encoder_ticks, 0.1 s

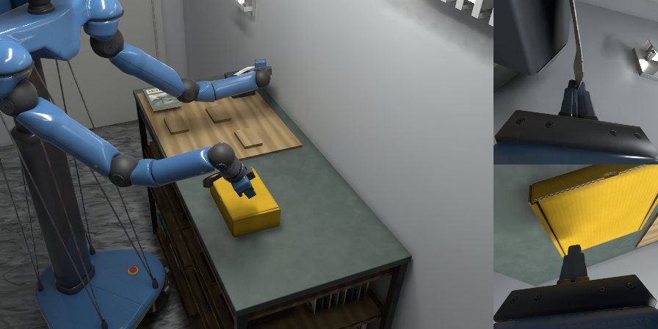R joints -12 48 67 24 -96 -23, 711 10 136, 21 46 -87, -69 70 20, 0. L joints 47 42 53 -74 -68 -6, 399 845 138, -38 90 -23, -16 18 97, 4. Torso joints 680. Base. Camera 1209 -1178 1189, -32 74 -59, 92 40 1
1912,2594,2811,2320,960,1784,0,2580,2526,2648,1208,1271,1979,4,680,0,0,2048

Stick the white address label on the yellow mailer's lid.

1912,2594,2809,2320,960,1784,0,2580,2527,2645,1206,1271,1982,0,680,0,0,2048
